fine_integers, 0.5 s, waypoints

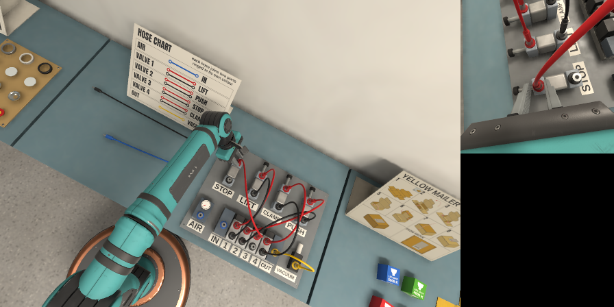R 682 23 85, 15 -52 -84, -96 -28 0, 27. Base. Camera 369 -26 961, 33 9 -94, 68 -72 17
68199,2349,8462,21794,-16346,6433,2738,0,0,0

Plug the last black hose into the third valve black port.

65727,6348,15071,21858,-16291,6460,2738,55,-84,-1
